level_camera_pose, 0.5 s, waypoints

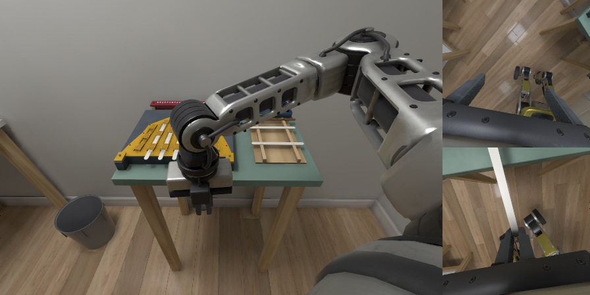R -37 369 228, 0 100 -2, 100 0 8, 11. L -382 92 25, 0 100 0, 85 0 52, 110. Base. Head -31 41. Camera 413, 0 66 75, 100 0 0
R491592307500600498600500508011 L404523256500600500585500552110 B500500500 E500500

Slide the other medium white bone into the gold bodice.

R489592331500600498600501509000
